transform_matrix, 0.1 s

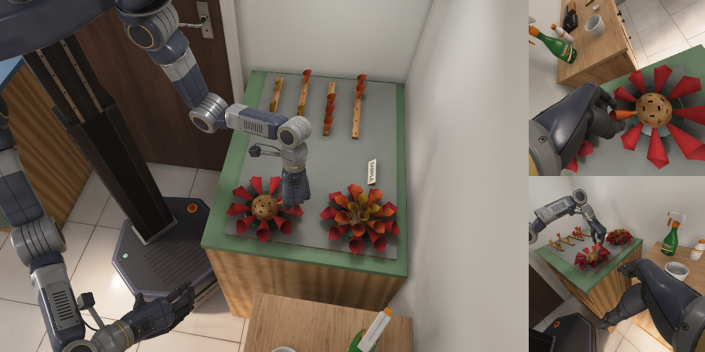R 501 -123 174, -55 42 -72, 52 85 10, 96, tips 15 -12 123, 21 106 124, 4 106 125, -13 107 122, -28 104 102. L 474 287 95, -24 11 -97, -78 57 25, 7, tips 15 -32 124, 15 -62 125, 6 -45 62, -10 -42 56, -22 -41 51. Base. Camera 899 -103 1066, -45 34 -83, 65 76 -5
right matrix: -0.650 0.520 -0.554 0.501 0.320 0.849 0.422 -0.123 0.690 0.097 -0.718 0.174; gripper: 0.096; thumb: 0.015 -0.012 0.123; index: 0.021 0.106 0.124; middle: 0.004 0.106 0.125; ring: -0.013 0.107 0.122; little: -0.028 0.104 0.102
left matrix: -0.578 -0.782 -0.235 0.474 -0.815 0.570 0.106 0.287 0.051 0.253 -0.966 0.095; gripper: 0.007; thumb: 0.015 -0.032 0.124; index: 0.015 -0.062 0.125; middle: 0.006 -0.045 0.062; ring: -0.010 -0.042 0.056; little: -0.022 -0.041 0.051
base: 0.000 0.000 0.000

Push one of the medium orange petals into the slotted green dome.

right matrix: -0.650 0.520 -0.554 0.501 0.319 0.848 0.422 -0.123 0.690 0.098 -0.717 0.174
left matrix: -0.578 -0.782 -0.234 0.473 -0.815 0.570 0.106 0.286 0.051 0.252 -0.966 0.094; gripper: 0.000; thumb: 0.015 -0.039 0.122; index: 0.016 -0.055 0.123; ring: -0.011 -0.042 0.057; little: -0.021 -0.041 0.051
